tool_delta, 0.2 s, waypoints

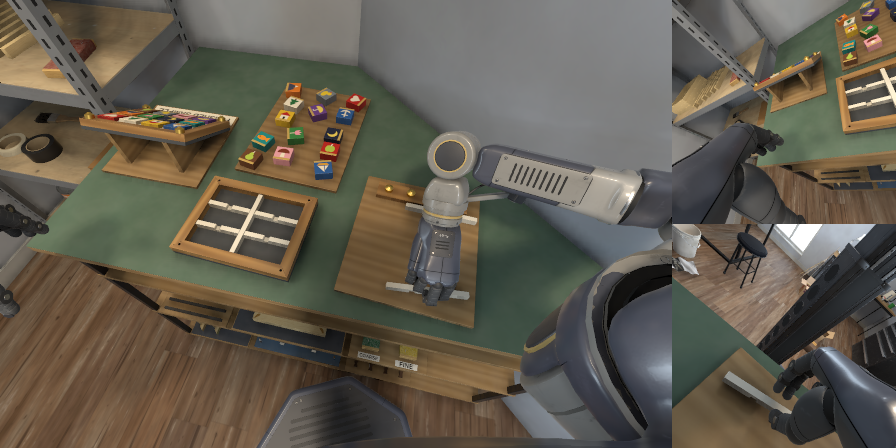R 171 536 223, 0 100 0, -14 0 -99, 18, tips 15 30 124, 24 64 126, 7 63 126, -10 40 66, -21 39 59. L -410 376 183, 0 100 0, 23 0 -97, 96, tips 15 12 123, 21 -106 124, 4 -106 125, -13 -107 122, -28 -104 102. Base. Head -13 57. Camera 581, 0 84 55, 100 0 0

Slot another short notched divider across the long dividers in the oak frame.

R500500503500500500500t500499500i500500500m500500500r500500499l500500500 L500500500500500500500 B500500500 E500500
